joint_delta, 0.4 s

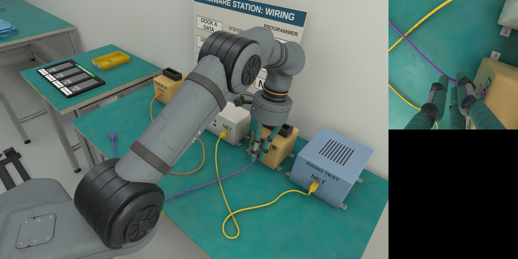R joints 29 -30 53 62 -25 85 7, 633 -70 59, -14 0 -99, 50 86 -7, 16. Torso joints 701. Base. Camera 113 -318 611, 55 54 -64, 70 -71 0

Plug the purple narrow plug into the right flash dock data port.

R484521515468491519489492
